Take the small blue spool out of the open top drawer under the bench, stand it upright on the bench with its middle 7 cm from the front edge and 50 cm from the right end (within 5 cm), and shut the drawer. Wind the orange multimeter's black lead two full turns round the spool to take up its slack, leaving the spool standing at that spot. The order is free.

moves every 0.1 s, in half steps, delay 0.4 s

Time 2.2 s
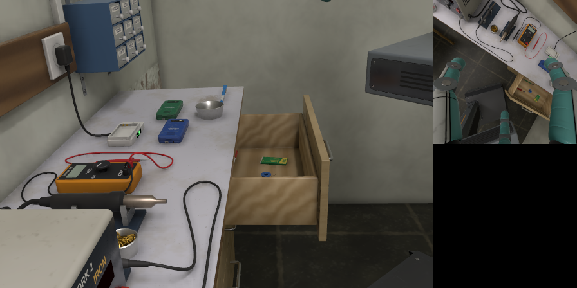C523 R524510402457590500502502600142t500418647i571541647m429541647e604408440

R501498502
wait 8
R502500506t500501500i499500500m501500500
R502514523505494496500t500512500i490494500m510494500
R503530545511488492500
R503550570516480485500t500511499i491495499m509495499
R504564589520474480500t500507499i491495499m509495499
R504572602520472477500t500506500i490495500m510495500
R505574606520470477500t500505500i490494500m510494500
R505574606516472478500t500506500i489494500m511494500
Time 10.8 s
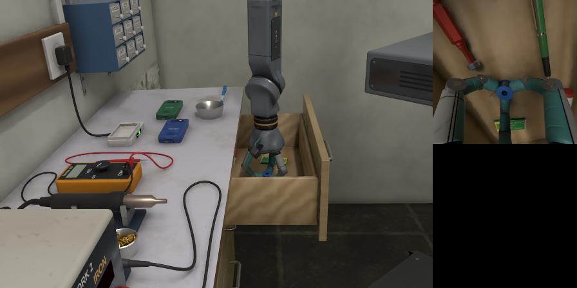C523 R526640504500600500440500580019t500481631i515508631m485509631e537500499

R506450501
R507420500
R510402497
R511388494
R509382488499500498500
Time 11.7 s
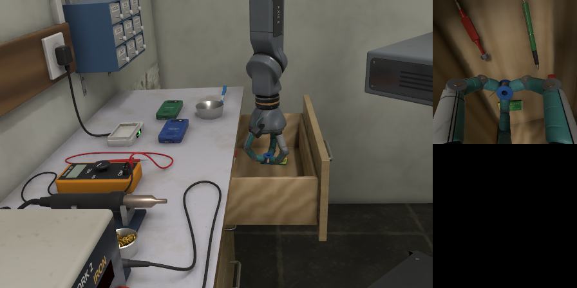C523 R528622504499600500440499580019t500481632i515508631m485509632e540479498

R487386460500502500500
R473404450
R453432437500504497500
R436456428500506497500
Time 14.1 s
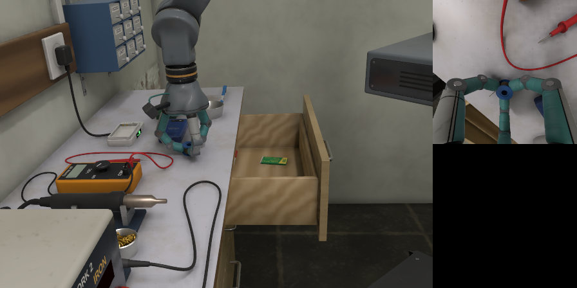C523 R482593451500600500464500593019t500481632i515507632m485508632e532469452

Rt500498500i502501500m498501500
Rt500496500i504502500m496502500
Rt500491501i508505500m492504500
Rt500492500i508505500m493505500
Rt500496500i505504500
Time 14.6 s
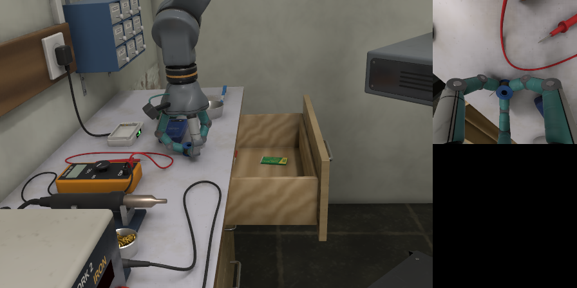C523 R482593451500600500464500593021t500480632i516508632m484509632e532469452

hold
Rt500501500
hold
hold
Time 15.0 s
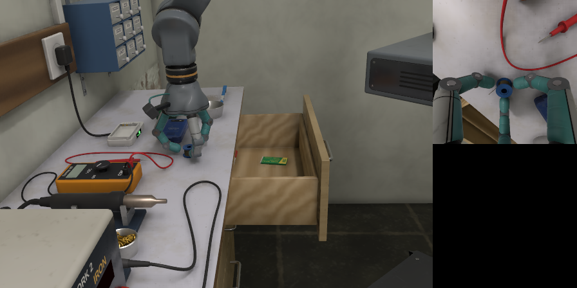C523 R482593451500600500464500593038t500472632i523513632m477513632e532469452

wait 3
R503480500
R502460499t500505500i496498500m504498500
R500440493500504503500
R495436484498508507500
R489446466497516512500t500503500i496498500m504498500
R483462450496524518500m504498500
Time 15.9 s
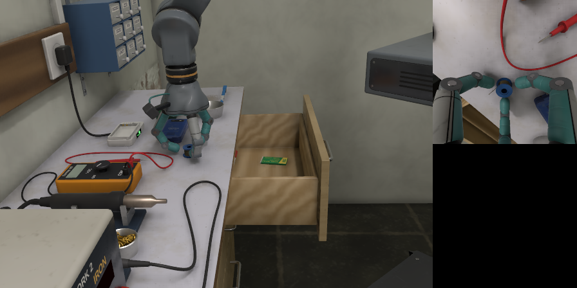C523 R482592451500600500464500593039t500473632i524513632m476514632e532467452

R479476438494530522500t500503500i496498500m504498500
R477484432491532524500t500503500i496498500m504497500
R476486431486534525500t500504500m504497500
R476486431486534525500t500504500i496498500m504497500
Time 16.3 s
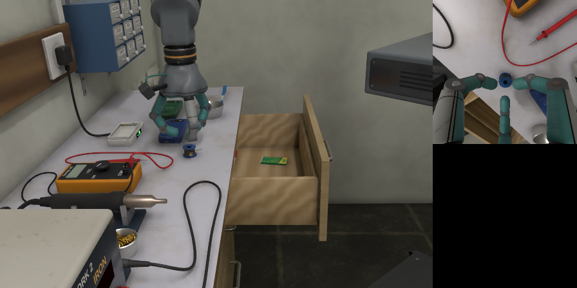C523 R480582447495600499470500595028t500478633i519511632m481511632e536460449

R476486431484534525500t500504500i496498500m504498500
R475486429484534525500t500504500i496498500m504498500
R476486431481534524500t500504500i496498500m504498500
R474486432480534523500t500504500i496497500m504498500
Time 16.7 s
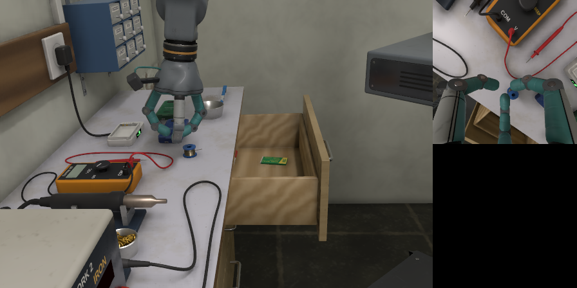C523 R476580435481598496489502599019t500482633i515509632m485508632e538457443

R476486431478532524500t500504500m504498500
R475486434477532522500t500505500i496497500m504498500
R477488432475530524500t500505500i496498500m504497500
R477488435474530522500t500505500i496498500m504497500
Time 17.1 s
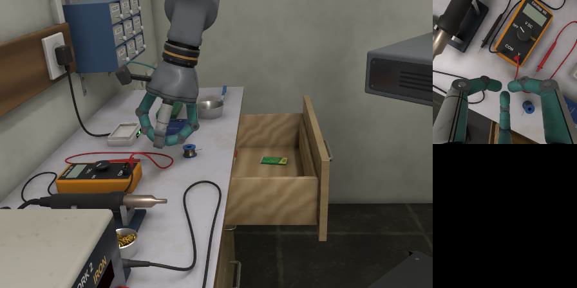C523 R471578425467594492506510599010t500486633i511507632m489506632e539456438

R481490442476524518500t500501499i499499499m501499499
R485490454481518514500t500503498i496498497m504498497
Rm505497496
R497496490t500504498
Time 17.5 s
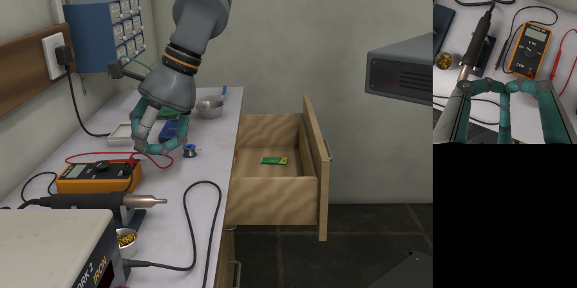C523 R466576413453587488523525594001t500492633i507504633m493504633e540457432

R499498498498502501500i496498498m504497497
R500498500
Rt500503498
hold
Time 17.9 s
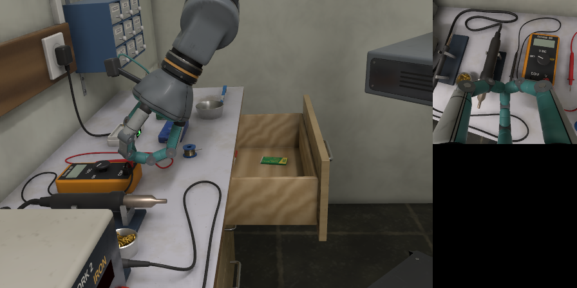C523 R463574404443581484532539587000t500492633i507504633m494504633e541458427

R500498503
R484506505
R465516506
R442526509
R427532509
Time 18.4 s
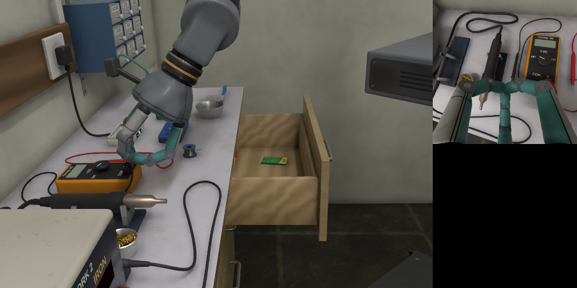C523 R462574404443581484532539586000t500493633i507504633m494504633e541458427

R424536509500500500500
R432538509
R455536506
R477534502
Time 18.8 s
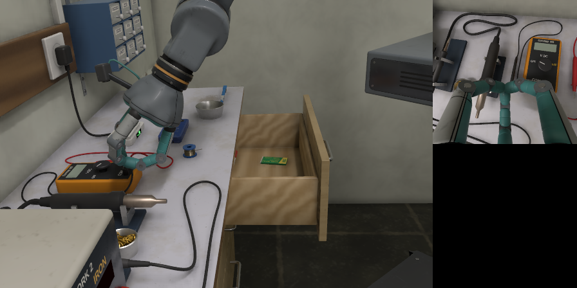C523 R456577404443581485532539586000t500493633i507504633m494504633e537466428

R496530501
R506526501
R517516500
R532508499497500500500i497498498
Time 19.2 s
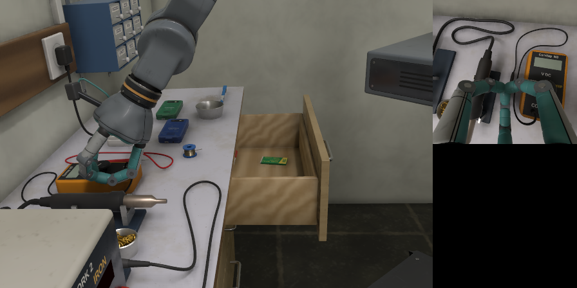C523 R445584406444581485532539586000t500493633i507504633m494504633e533475429

R545500497
R556500495496498498500
R561498495
R562498493497498500500
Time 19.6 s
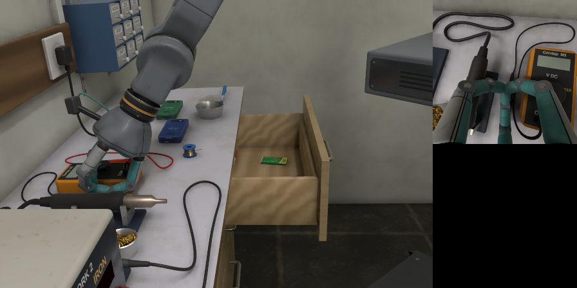C523 R446589405443581485532539586000t500493633i507504633m494504633e532478429

R564498495497500500500
R561498495497500500500m503497497
R546492495t500499499i501500499m499499499
R528484497499500498500t500491500i508504499m492504499
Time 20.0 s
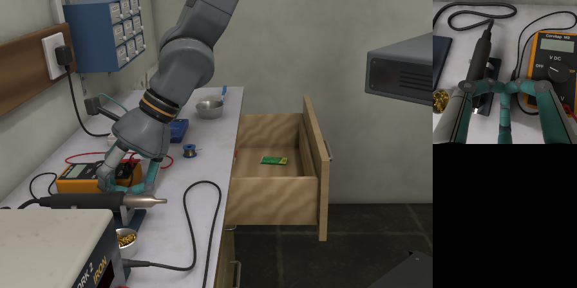C523 R455589404444581483532540586000t500492633i507504633m494504633e534473428

R512474499498504491500t500487500i512506500m488506500
R503468500496510485500t500488500i511506500m489506500
R498472501497516480500i506504501
R497482502498518477500m497502500
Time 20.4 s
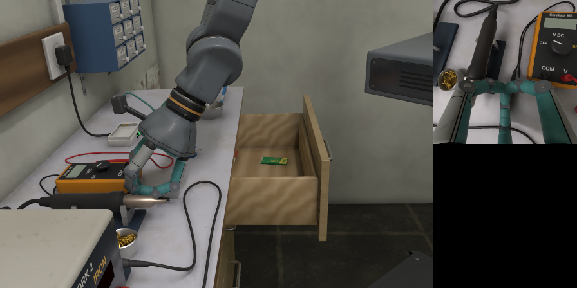C523 R464588403444581482532541585001t500492633i507504633m493504633e536468426

R495492504498522474500
R495496504498524471500
R495498504499528468500
R497496502499530468500
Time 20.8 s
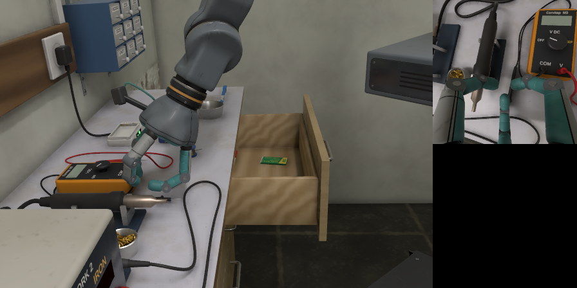C523 R465584403450585484541539582025t500479633i518510632m482510633e538465426

R500496503500532467500
R500496503500532467500
R500496503502534469500
R500496503502534469500
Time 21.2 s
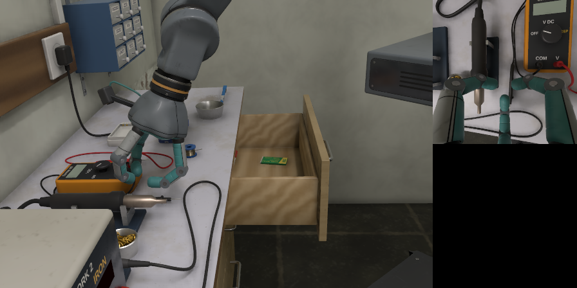C523 R464584404464593489559532575027t500478633i518510633m481510633e537467426

R501496504503536470500
R504496505503536470500
R502496503504532475500
R502496503503524480500
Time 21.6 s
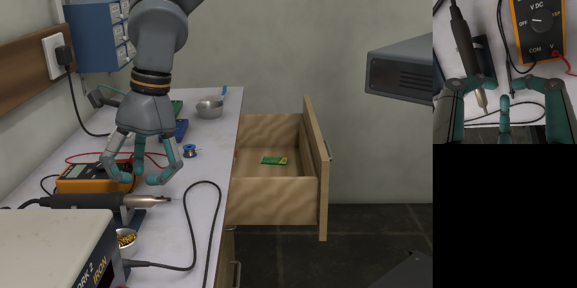C523 R465584404481598495577518561027t500478633i518510633m481510633e535473426

hold
hold
R503498500500502500500
hold
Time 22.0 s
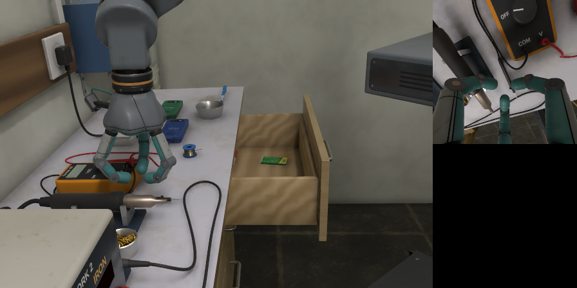C523 R465583405497600499590503544027t500478633i518510633m481510633e532481425

hold
R500518500500504500500
R499536498500506500500
R496550498500508500500
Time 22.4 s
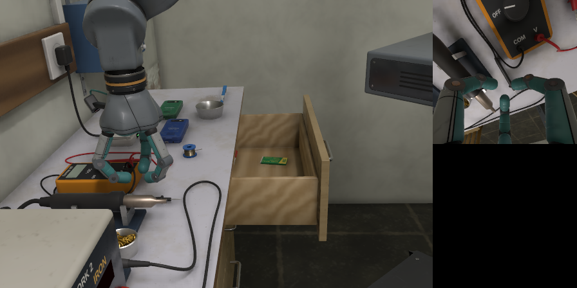C523 R465583405500600500591500540027t500478633i518510633m481510633e532483426

R498548497500506500500
R499540498
R500530500500502500500
R501518502
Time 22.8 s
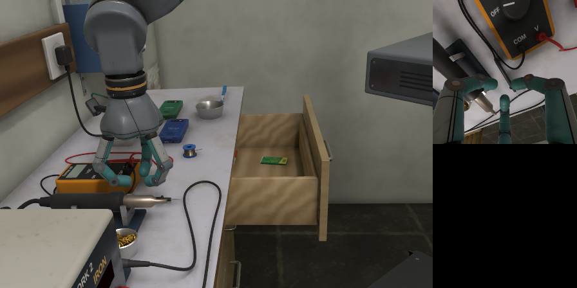C523 R465587405500600500593500538027t500478633i518510633m481510633e531487425

hold
hold
hold
Rt500506500i496497500m505498500
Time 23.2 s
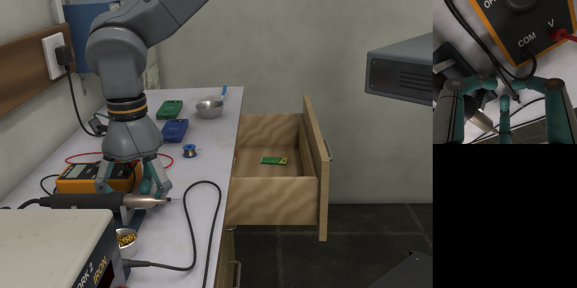C523 R465594404500600500593500536027t500478633i518510633m481510633e530493425

hold
Rt500506500i495497500m505498500
Rt500504500i495498500m504497500
Rt500504500i495498500m504497500
Rt500504500i495498500m504497500
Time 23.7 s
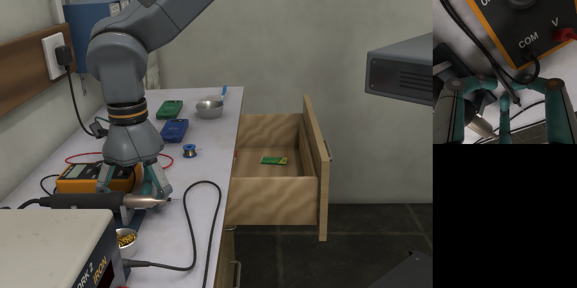C523 R465595404500600500593500536022t500481633i517509633m483510633e530493425

Rt500505500i500500499m505497500
Rt500505499m505497499
Rt500506499m506497499
Rt500506499m506498499
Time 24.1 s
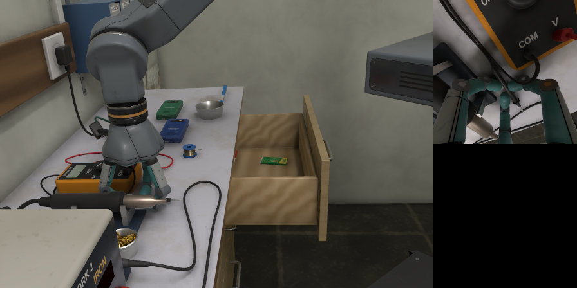C523 R465595404500600500593500536012t500486633i512507633m488507633e530493425

Rm505498499
Rt500503497i494496496m505498496
Rt500506494i489493492m509495491
Rt500509492i485491489m513493488
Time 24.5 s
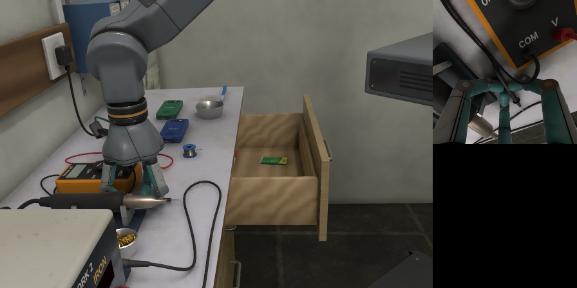C523 R465595404500600500593500536006t500491633i514508633m492504633e530493425

hold
Rt500508494i488493492m511494491
Rt500506496i490494494m509496494
hold
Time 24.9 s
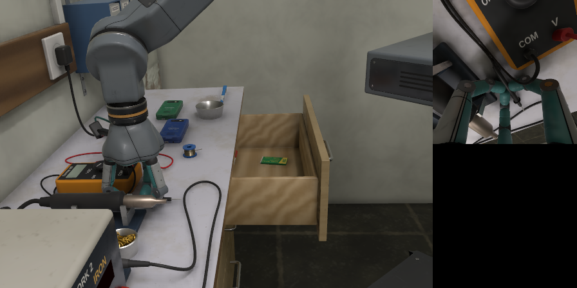C523 R465595404500600500593500536004t500492632i513507632m493504633e530493425

hold
R506474498498500507500m509496493
R509450496495498514500
R512428493493496520500
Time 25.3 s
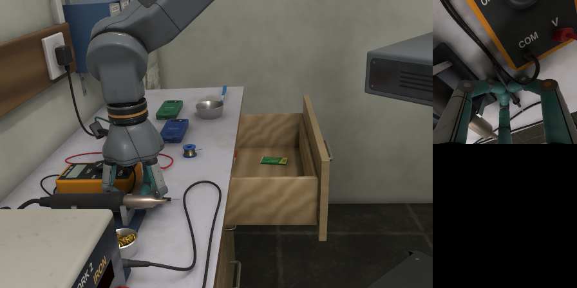C523 R465595404500600500593500536003t500493632i512507632m494503632e530493425

R514430495494496522500
R510450497495498516500
hold
hold
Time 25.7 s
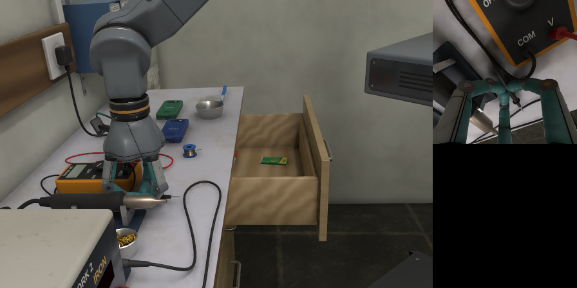C523 R465592404497600499593503536003t500493632i512507632m494503632e531487425

hold
hold
R513478488500494503500
R526456475500486507500
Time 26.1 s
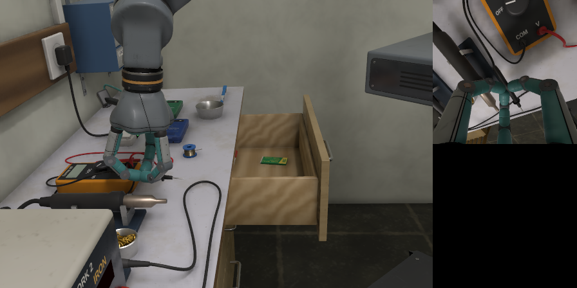C523 R466583403487599496592514537003t500493632i512507632m494503632e535473425

R543430458498478514500
R553416448498472517500
R557406440496470521500
R557404440495468524500
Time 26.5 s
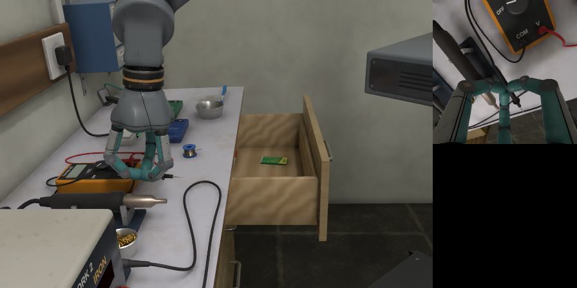C523 R468580401485599495590515540003t500493632i512507632m494503632e536469424

R557404440495468524500
R556406441494468525500t500507495i489494493
R558412444494470525500t500508494i488493492m511495491
R561422452495470524500t500506495i490494493m509496493
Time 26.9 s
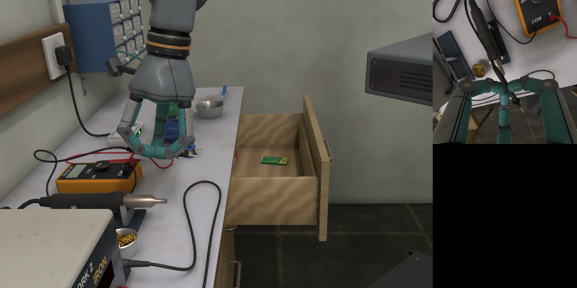C523 R477565391475596490580527554003t500493632i512507632m494503632e547452421

R572442466499472518500
R582464483502472513500
R596492505506474505500
R610512523509474498500
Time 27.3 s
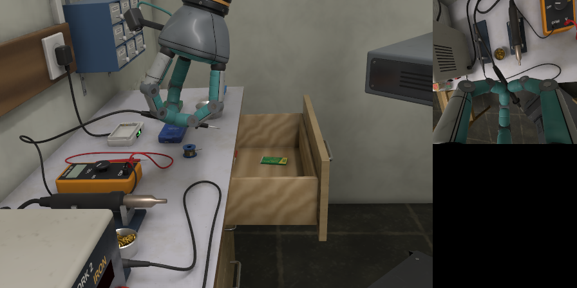C523 R486550381463591481563540567003t500493632i512507632m494503632e559438420

R618528537512476493500
R622534544514476492500
R620538548514476489500
R617540553516476488500
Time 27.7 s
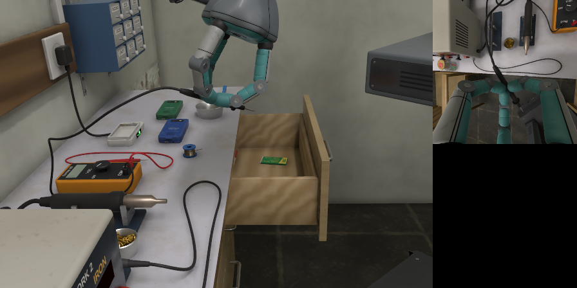C523 R502546380462589477549541577003t500493632i512507632m494502632e569429420

R604542562518476487500t500507495i489494493m510496493
R587546573521476484500i490494493m509496493
R566548588521480482500
R547552603522482479500i489494493m510495492
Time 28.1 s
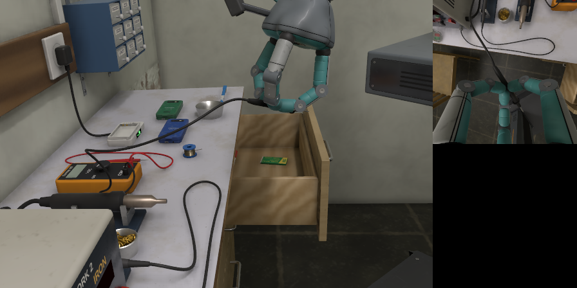C523 R523553388469593480539531587003t500493632i512507632m494503632e574426421

R532554613520484477500
R522556620519486476500
R518556624517488472500t500508494i488493492m511495491
R514556626514492472500t500509493i487493491m512494490
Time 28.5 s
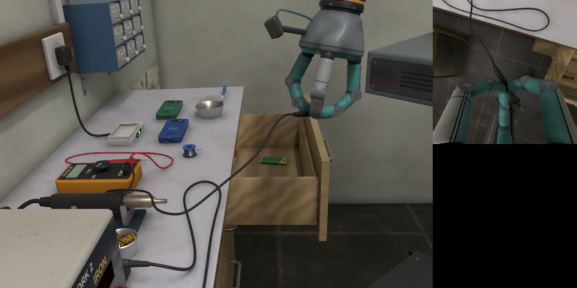C523 R535560400479597487531519593003t500493632i512507632m494503632e573426422

R512556626508492474500i486492490m513494489
R512554626506494478500
R507550627502494486500
R501546629501496494500
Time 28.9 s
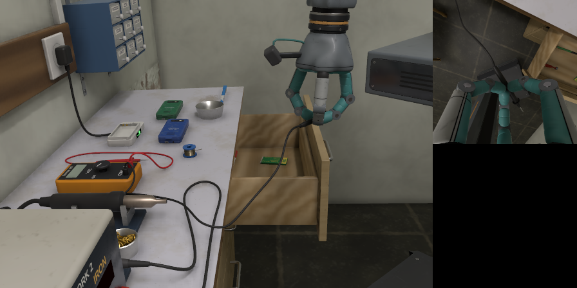C523 R540571421494600497524504597003t500493632i512507632m494502632e563431428

R495542631498496504500
R491538632498494511500
R486534632500494517500
R484530632503492520500
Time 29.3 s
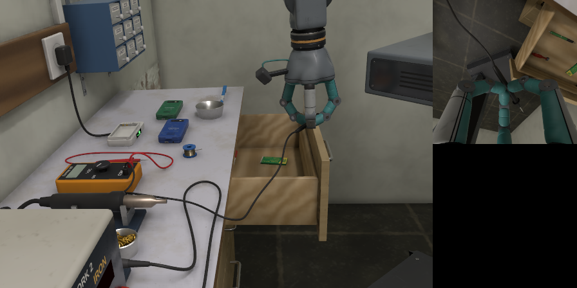C523 R542580443506600500521498598002t500493632i512507632m494502632e551439442

R479526633507492522500
R478522634510490520500
R475518634513488518500
R470512634514486515500
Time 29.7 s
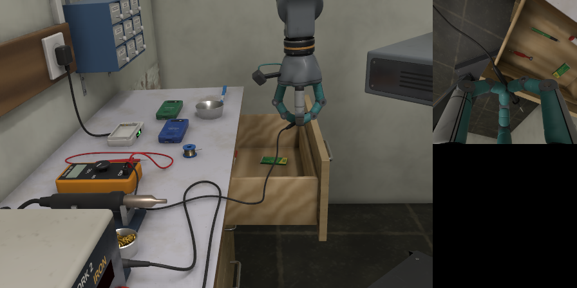C523 R539588468499600500517501598002t500493632i512507632m494502632e545447468

R465506634513486510500
R461500631513484508500
R457496627512482506500
R454494619512480506500t500508494i488493492m511495491
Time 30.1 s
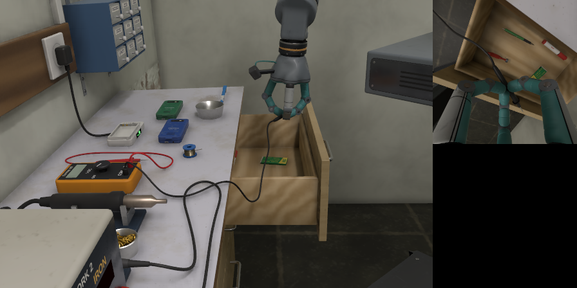C523 R535592492489599505511496599002t500493632i512507632m494502632e548451486

R451494611512478503500t500507495i490494493m510496493
R449494603512476503500m509496493
R455494581510480503500
R467494560508484501500
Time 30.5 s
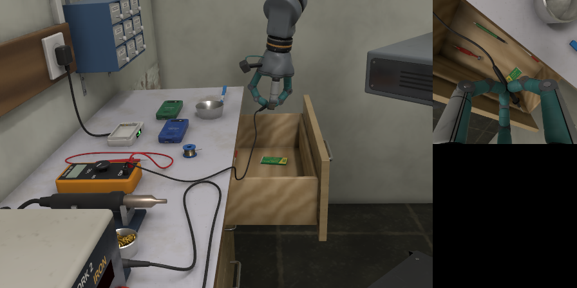C523 R527592514484598510501490599002t500493632i512507632m494502632e552454499

R482496533
R493496518
R499498506501498502500
R501498502501500502500
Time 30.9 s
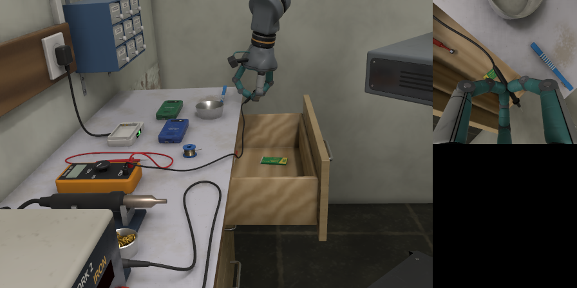C523 R520591528482597513489485598002t500493632i512507632m494502632e554456504

R502498499
hold
R502496499500498500500
R496494501502492499500
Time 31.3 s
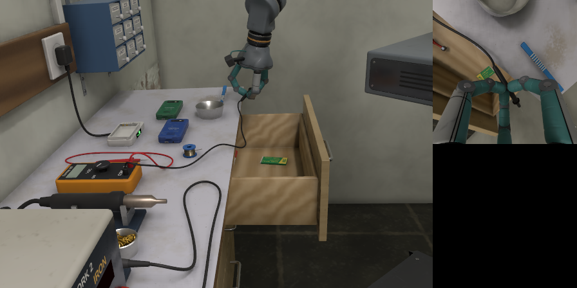C523 R518591532481597514486483598002t500493632i512507632m494502632e554457505

R491490502502482496500
R481486502505472494500
R478482501508466491500
R474480502510462490500
R473480500512458489500
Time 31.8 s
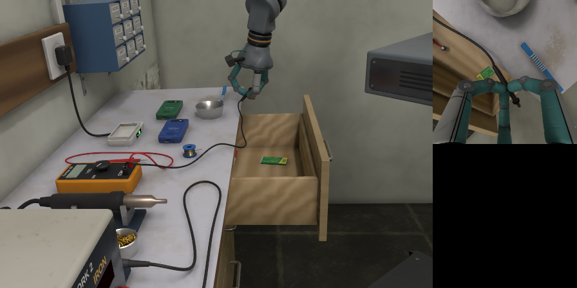C523 R518591531481597514485483597002t500493632i512507632m494502632e554457505

R472480499513458488500
R472480496513458488500
R472480493513458488500
R472482489512456489500
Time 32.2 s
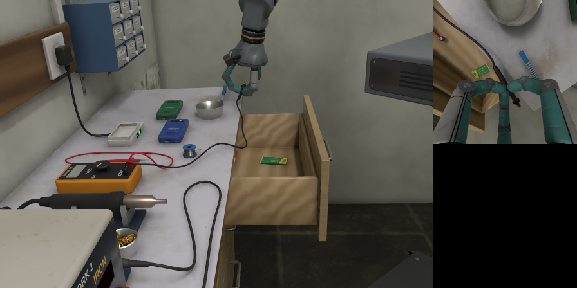C523 R513588532483597515464479591002t500493632i512507632m494502632e553456502

R471486484508456491500
R468488481507454492500
R472490479505456494500
R472492479504458495500
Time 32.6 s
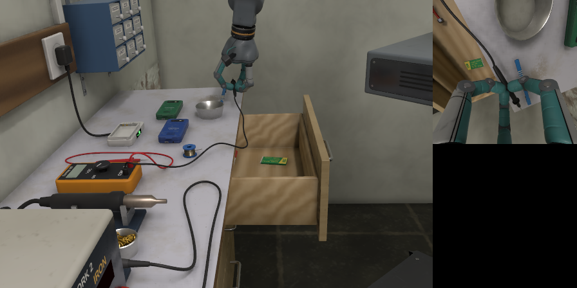C523 R509585531485597518443477579002t500493632i512507632m494502632e551456499

R473492478500460497500
R475494476499460498500
R475494474500460500500
R476494471498458501500
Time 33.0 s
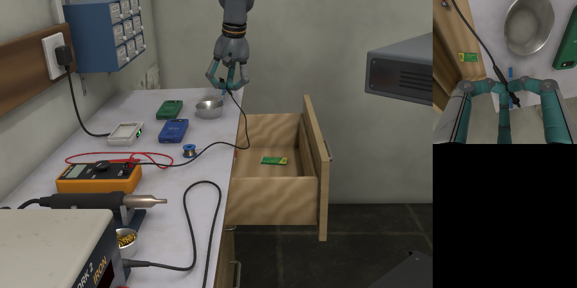C523 R503583528485597519421477556002t500493632i512507632m494502632e549456495

R475496466500456503500
R475494464499456506500
R476496461499456506500
R476494461500456507500
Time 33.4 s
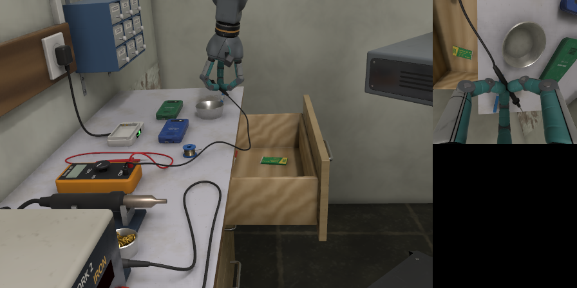C523 R499583524483597516410478538002t500493632i512507632m494502632e548456494

R477494460502454506500
R477494460505454506500
R479494458505456506500
R479496458505458506500
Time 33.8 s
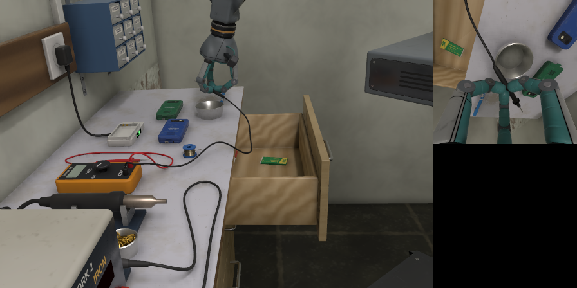C523 R494582518477597510404476514002t500493632i512507632m494502632e547456492

R481496457504458505500
R481496457505458504500
R481496454505458504500
R481498452506456505500
